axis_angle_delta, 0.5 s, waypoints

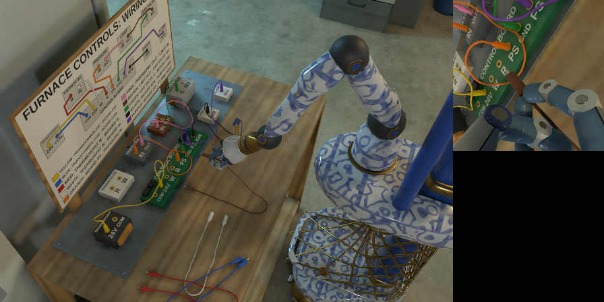R 538 227 932, 71 4 -70, -70 -1 -71, 13, tips 0 28 101, 8 -1 142, -7 -2 141. Base. Camera 132 1041 2071, 26 -58 -77, -91 -41 1

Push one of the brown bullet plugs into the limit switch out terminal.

position: -2.0 -6.5 7.3; rotation: 0.49 0.65 -0.58 14.8; gripper: 1.2; thumb: 0.0 0.0 0.0; index: -1.4 -0.1 -0.8; middle: 1.4 0.0 -0.7
base: 0.0 0.0 0.0
